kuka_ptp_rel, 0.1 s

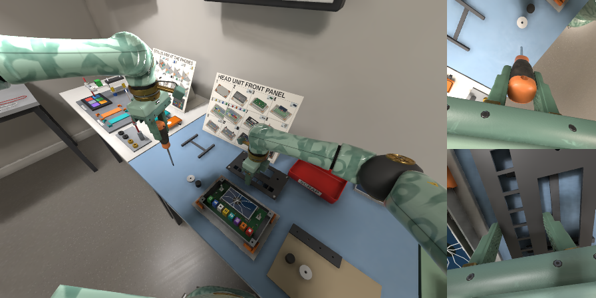R joints 75 16 -90 73 102 -96 32, 513 -72 36, -2 -1 -100, 83 -56 -1, 61. L joints 118 43 -112 97 135 -98 157, 498 237 252, 0 -1 -100, -98 21 0, 31. Torso joints 355. Base. Camera 140 8 572, 69 7 -72, 10 -100 0

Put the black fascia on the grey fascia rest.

R: PTP_REL {A1 -0.47, A2 -0.06, A3 -0.06, A4 -0.43, A5 -0.56, A6 0.55, A7 -0.49}
R: GRIP(51.3)
L: GRIP(0.0)
